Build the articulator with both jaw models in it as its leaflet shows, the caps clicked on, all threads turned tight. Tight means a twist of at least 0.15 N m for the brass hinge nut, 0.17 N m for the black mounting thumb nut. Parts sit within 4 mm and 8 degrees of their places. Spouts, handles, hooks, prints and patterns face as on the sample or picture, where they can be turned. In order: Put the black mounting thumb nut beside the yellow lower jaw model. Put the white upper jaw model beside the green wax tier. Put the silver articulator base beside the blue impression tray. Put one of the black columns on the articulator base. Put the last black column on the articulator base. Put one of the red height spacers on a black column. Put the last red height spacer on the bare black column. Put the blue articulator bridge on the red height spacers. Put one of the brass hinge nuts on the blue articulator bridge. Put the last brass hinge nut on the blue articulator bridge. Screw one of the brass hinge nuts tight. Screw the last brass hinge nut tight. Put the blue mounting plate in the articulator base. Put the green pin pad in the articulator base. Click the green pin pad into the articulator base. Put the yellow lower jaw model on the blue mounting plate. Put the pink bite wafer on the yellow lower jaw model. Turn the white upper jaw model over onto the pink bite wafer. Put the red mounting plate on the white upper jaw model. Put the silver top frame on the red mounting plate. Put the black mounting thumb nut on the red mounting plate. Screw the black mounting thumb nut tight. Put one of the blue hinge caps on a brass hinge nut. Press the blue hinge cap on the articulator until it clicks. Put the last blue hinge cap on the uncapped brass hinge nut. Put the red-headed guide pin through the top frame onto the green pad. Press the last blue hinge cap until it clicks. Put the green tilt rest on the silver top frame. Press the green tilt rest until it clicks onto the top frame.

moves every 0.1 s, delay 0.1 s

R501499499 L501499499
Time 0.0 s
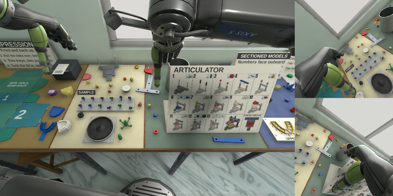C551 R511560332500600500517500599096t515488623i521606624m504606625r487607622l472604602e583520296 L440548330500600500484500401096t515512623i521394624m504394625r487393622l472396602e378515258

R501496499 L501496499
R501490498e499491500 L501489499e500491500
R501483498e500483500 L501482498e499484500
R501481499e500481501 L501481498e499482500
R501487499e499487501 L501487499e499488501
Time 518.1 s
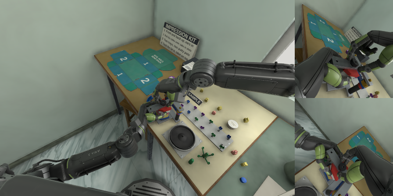C551 R519606336501600500416501553028t515525624i524568626m506568626r490540565l478540559e604541290 L515619335588522542543500410028t514483624i514425625m506455563r490457556l478458551e416617263

R500499500500464500500l501499501e494537505
R500500499500462500500e488540507
R500500499500458500500
R500499499500457500500
R499498499501472501500
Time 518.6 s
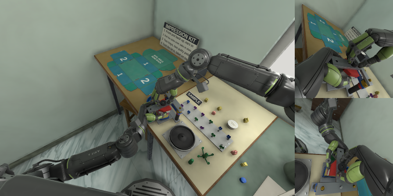C551 R519606336501600500401501484028t515525624i524568626m506568626r490540566l479539560e599556293 L515619335588522542543500410028t514483624i514425625m506455563r490457556l478458551e415617263

hold
hold
hold
hold
hold
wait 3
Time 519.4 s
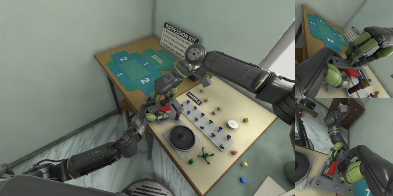C551 R519606336500600501405500469028t515525624i524568626m506568626r490540566l479539560e594558296 L515619335588522542543500410028t514483624i514425625m506455563r490457556l478458551e416617263

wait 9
R500500499500500499500t500499500
R500501498t500506500i500494500m500494500
Rt500511500
Ri500493500m500494500
Rt500499499m500498499
Rt501511496i498493498m500493497r500501499l500500499
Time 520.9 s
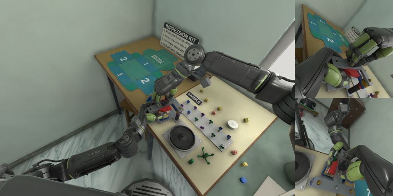C551 R519606336501600501405501469020t515530625i524564626m506564626r490540566l479539560e594558296 L515619335588522542543500410028t514483624i514425625m506455563r490457556l478458551e416617263

Rt503522492i497488496m500488495r500500497l500500497
Rt504532487i497485494m499485493l501500497
Rt503524492i498490496m500490495r500500497
Rt502522493m500491496r500500497l501501497
Rt502521493
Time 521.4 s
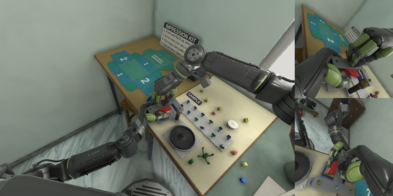C551 R519606336501600500405501469017t515530624i524562625m506562625r490540562l479539557e594558296 L515619335588522542543500410028t514483624i514425625m506455563r490457556l478458551e416617263

Rm500490496r500500497
Rr500501497l500500498
hold
Rr500501498l500500498
hold
hold
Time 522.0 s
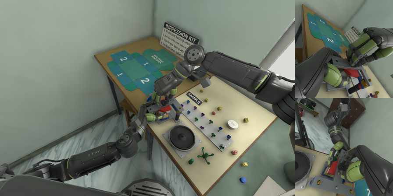C551 R519606336501600500405501469017t515530624i524563625m506563625r490541558l479540552e594558296 L515619335588522542543500410028t514483624i514425625m506455563r490457556l478458551e416617263

Rr500501499l500501499
hold
hold
Rr499501499l500501499
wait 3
R499498499500508500500
R499498499500516500500
R500498498500519501500
R500498498500519501500
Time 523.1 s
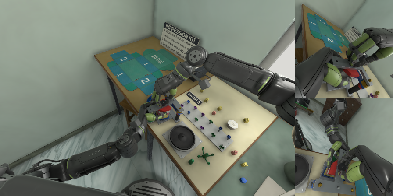C551 R518606336501600500401501484017t515530624i524563625m506563625r490542556l478542551e598558294 L515619335588522542543500410028t514483624i514425625m506455563r490457556l478458551e415617263

R500498499500519500500
R499498499500519500500e509491495
R499498499500519500500t502523492r500501500
R500498499500519500500t502524491i498488496m499489495
R500498499500519500500t503527490i498487496m499487495
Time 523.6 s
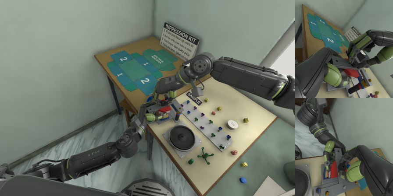C551 R518607336501600500401501517017t515530624i524562625m506563625r490542556l478542551e603555291 L515619335588522542543500410028t514483624i514425625m506455563r490457556l478458551e415617263

R500498499500519500500t503528489i498486495m500487494
R500498499500520500500
R500498499500520500500m500487494
R499498499500519500500
R499499499500519500500
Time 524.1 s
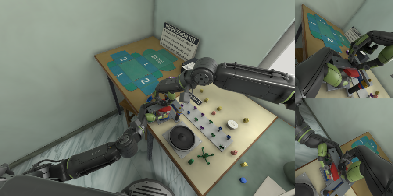C551 R519606336500600500414501551017t514531624i524562625m506563625r490543556l478542551e606551289 L515619335588522542543500410028t514483624i514425625m506455563r490457556l478458551e415617263

R499499499500519500500
R500498499500519500500e498495502
R500498499500519500500
R500498499500520500500
R500498499500520500500
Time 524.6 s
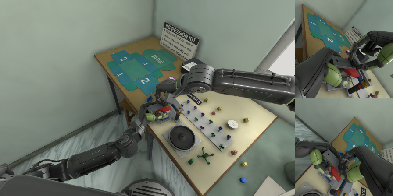C551 R518606336500600500437500578016t514531624i524562625m505563625r490543556l478542551e605549290 L515619335588522542543500410028t514483624i514425625m506455563r490457556l478458551e415617263

R500499499500519500500
R499499499500519500500
R499499499500519500500
R500498499500519500500
R500498499500519500500t504529488i497486495m500486494
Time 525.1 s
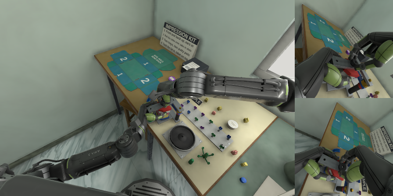C551 R518606336500600500469500595016t514531624i524562625m505563625r490543556l478542551e600551293 L515619335588522542543500410028t514483624i514425625m506455563r490457556l478458551e416617263

R500499499500519499500
R500499499500519499500e485499509
R500498499500519500500
R500498499500519500500
R500499499499519500500
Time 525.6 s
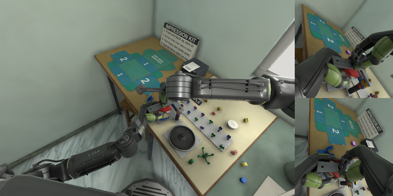C551 R518606336500600500505500600016t514531624i524562625m506563626r490543556l478542551e593552297 L515619335588522542543500410028t514483624i514425625m506455563r490457556l478458551e416617263

R500499499499519500500
R500499499500519499500e481500508
R500498499500519499500
R500498499500519500500
R500499499500519500500e483497506
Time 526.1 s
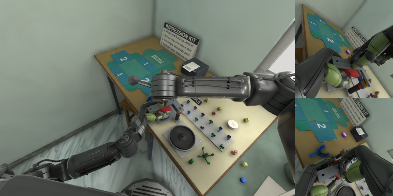C551 R518606336500600500544500590016t513531624i524562625m506563626r490543556l478542551e582554302 L515619335588522542543500410028t514483624i514425625m506455563r490457556l478458551e416617263

R501499499500519500500e483486506
R501498499500519500500e483480506
R501499499500519500500t508528489m500485493e482479505 Le500502501
R501499498500519499500e482480504
R501498498500519499500e482481503
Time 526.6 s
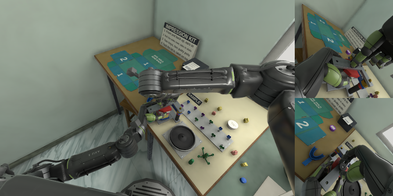C551 R518606336500600500570500571016t511531624i524562625m506564626r490543556l478542551e575547304 L515619335588522542543500410028t514483624i514425625m506455563r490457556l478458551e416617263

R501499499499519500500e482482502
R501499498499520500500e482488502 Lt500471493
R501498498500518500500t511529489m498484493e485490501
R501498499500511500500
hold
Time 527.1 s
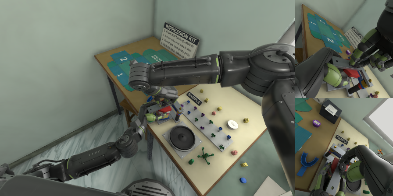C551 R518606336500600500590500543016t510532624i524562625m507564626r490543556l478542551e565539305 L515619334588522542543500410028t514483624i514425625m506455563r490457556l478458551e416617262

R501498498
Rt513528488i497485494
Rt510522492i498489496m500488495
Rt503508498i499496499m500496499
Rt499499500i500501500m500501500
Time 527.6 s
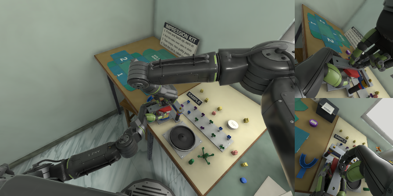C551 R518606336500600500592500540016t511531624i525562625m505563626r490543556l478542551e565538305 L515619334588522542543500410028t514483624i514425625m506455563r490457556l478458551e416617263

Rt499497500i499503500m500503500
Rt500495500i500505500m500505500
Rt503494500i499506500m500506499r500498503l500499504
Rt504495500m501503499r500499503l500499503
Rt503498501i499502500r500498507l501498506
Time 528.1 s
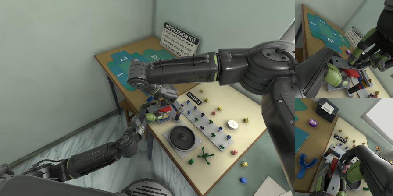C551 R518606336500600500592500540027t511526624i524568626m505568626r490543557l478541551e564538305 L515619335588522542543500410028t514483624i514425625m506455563r490457556l478458551e416617263

R501500499500497500500t502500500r500500504l500500503
R501500499501481501500i500499500r500500504l500500503e513490497
R502499499501463501500r500500502l500500502
R503498499501455501500r500500502
R502499499500453501500e538489489
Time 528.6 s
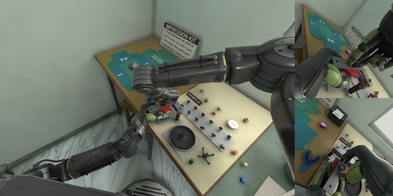C551 R519606336500600501577500564030t514524624i524569626m506570625r490541563l478540557e570535304 L516619335588522542543500410028t514483624i514425625m506455563r490457556l478458551e416617263

R501499498500453501500r500500501l501500501
R501499498500453501500r500499501
R501499498500454500500e539497483
R501499499500454500500r500499501l500499501
R501499499500454501500e530496482
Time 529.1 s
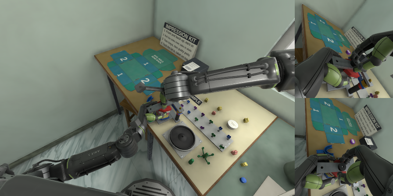C551 R519606336499600499499500600030t514524624i524569626m506570625r490541565l479540559e590532297 L515619335588522542543500410028t514483624i514425625m506455563r490457556l478458551e416617263

R502500499500456501500
R501499499500463501500e509487490
R501498500500470501500
R500498500500473501500
R500499501500478501500
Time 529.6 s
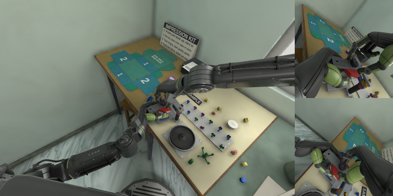C551 R519606335500600499431501572030t514524624i524569626m506570625r490540566l478539560e599527290 L515619335588522542543500410028t514483624i514425625m506455563r490457556l478458551e415617263

hold
R500499499500497500500t501510500i500488500m500490500
Rt501511500m500489500
Rt500510500i500493499m500490500
Rt500503498i499497498m500498498
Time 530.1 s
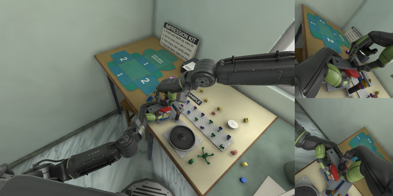C551 R519606336499600499418500557019t515529625i524562627m507564626r490540566l478539560e600528290 L515619335588522542543500410028t514483624i514425625m506455563r490457556l478458551e416617263

Rt501515495i498493497m499494496r500501498l501501498
Rt503525489i497487495m499489493r500500497
Rt503528489i497485495m499486494l501501497
Ri498484494m500485494r500500497
Rr500500497l500500498
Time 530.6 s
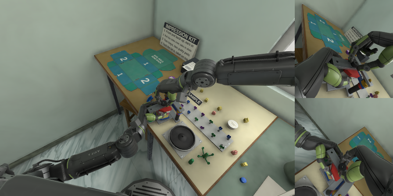C551 R519606336499600499418500557017t515531624i523562625m506564625r490540564l479540557e600528290 L515619335588522542543500410028t514483624i514425625m506455563r490457556l478458551e416617263

Rl500500498
Rt503527489r500500497l500500498
hold
Ri496486495r500501497l500501498
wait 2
R500499499501505499500r500501498l500501498
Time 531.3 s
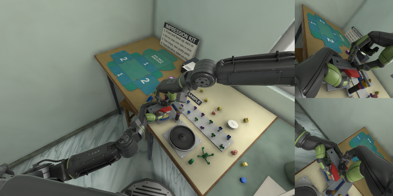C551 R519606336499600499418500557017t515531624i524561625m507564625r490541558l478541553e600528290 L515619335588522542543500410028t514483624i514425625m506455563r490457556l478458551e416617263

R501499499502510499500
R501499499502512499500
R501500499501513499500r499501499e496495501
R501500499500514500500
R501499500500514500500
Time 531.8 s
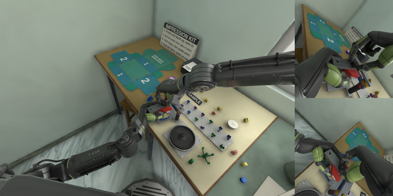C551 R519606336500600501429500570017t513531624i524561625m507565626r490542556l478542551e599525290 L515619335588522542543500410028t514483624i514425625m506455563r490457556l478458551e416617263

R501499500500514500500t508527489m498484492r500501500
R501499500500514500500
R501499500500514499500
R502499500500514499500t512527489m499484493
R500499499500500500500 L500499499500500500500
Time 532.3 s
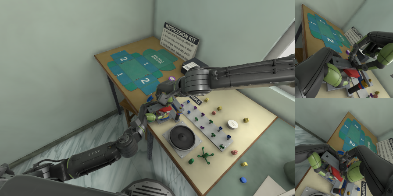C551 R518606336500600501448500586015t509532623i524560625m506565625r490543556l478542551e598527292 L515619335588522542543500410028t514483624i514425625m506455563r490457556l478458551e416617263

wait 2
R501499499
Rt513527489
Rt513526489
Rt506513496i499494498m500493497
Rt499500500i500501500m500501500
